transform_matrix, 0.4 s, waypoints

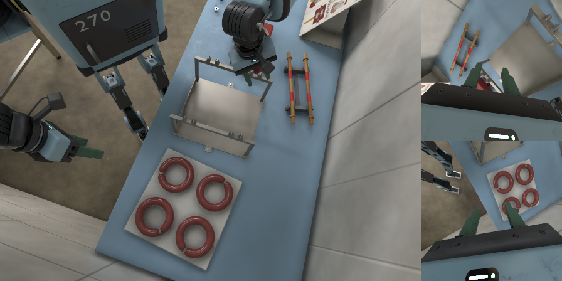R 391 -218 295, 15 39 -91, 87 38 30, 56. L 432 271 258, 25 28 -93, -30 -89 -35, 44. Base. Camera 675 -81 851, -25 21 -95, 54 84 4
right matrix: -0.463 0.875 0.146 0.391 0.838 0.378 0.393 -0.218 0.288 0.304 -0.908 0.295; gripper: 0.056
left matrix: 0.923 -0.296 0.246 0.432 -0.360 -0.890 0.278 0.271 0.136 -0.345 -0.929 0.258; gripper: 0.044
base: 0.000 0.000 0.000

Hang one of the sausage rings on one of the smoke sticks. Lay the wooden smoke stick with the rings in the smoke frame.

right matrix: -0.087 0.952 0.293 0.431 0.893 -0.056 0.447 -0.220 0.442 0.300 -0.845 0.259
left matrix: 0.898 -0.393 0.198 0.430 -0.434 -0.867 0.247 0.362 0.074 -0.308 -0.949 0.208
